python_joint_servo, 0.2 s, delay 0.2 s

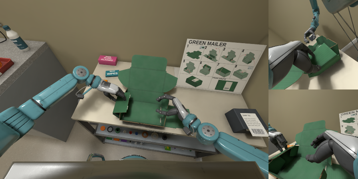R joints -2 51 -43 117 114 14 -24, 382 -123 122, 29 81 -51, 94 -14 31, 38, tips 15 20 124, 21 74 126, 4 73 125. L joints 43 32 -51 80 103 -67 -78, 429 82 98, -5 -34 -94, 14 93 -34, 26, tips 16 -20 125, 15 -77 126, 6 -44 74. Torso joints 378. Base. Head 0 54. Camera 118 0 624, 58 0 -81, 0 -100 0
right.servo_j([-0.031, 0.894, -0.744, 2.039, 1.996, 0.238, -0.425])
right.gripper.move(0.038)
right.move_thumb(0.015, 0.020, 0.124)
right.move_index(0.021, 0.074, 0.126)
right.move_middle(0.004, 0.073, 0.125)
left.servo_j([0.743, 0.553, -0.889, 1.397, 1.798, -1.175, -1.358])
left.gripper.move(0.026)
left.move_thumb(0.016, -0.020, 0.125)
left.move_index(0.015, -0.077, 0.126)
left.move_middle(0.006, -0.044, 0.074)
torso.move(0.378)
base.move(0.000, 0.000, 0.000)
head.move(-0.001, 0.950)

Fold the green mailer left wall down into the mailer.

right.servo_j([-0.031, 0.893, -0.743, 2.038, 1.995, 0.237, -0.425])
right.gripper.move(0.067)
right.move_thumb(0.015, -0.010, 0.124)
right.move_index(0.015, 0.105, 0.124)
right.move_middle(0.006, 0.043, 0.078)
left.servo_j([0.743, 0.552, -0.889, 1.396, 1.798, -1.175, -1.359])
left.gripper.move(0.024)
left.move_thumb(0.016, -0.019, 0.125)
left.move_index(0.015, -0.074, 0.126)
left.move_middle(0.006, -0.043, 0.075)
